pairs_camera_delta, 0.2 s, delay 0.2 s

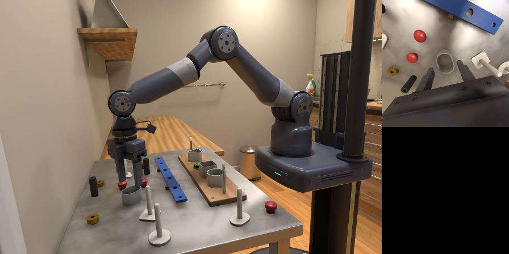R -176 153 676, 6 98 20, 82 7 -56, 59. Base. Camera 342, -6 -98 -20

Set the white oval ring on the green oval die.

position x=+2 y=+33 z=+7 rotation rx=+0.1 ry=-0.5 rz=-0.2 | base forward=+0 left=+0 turn_left=+0.0
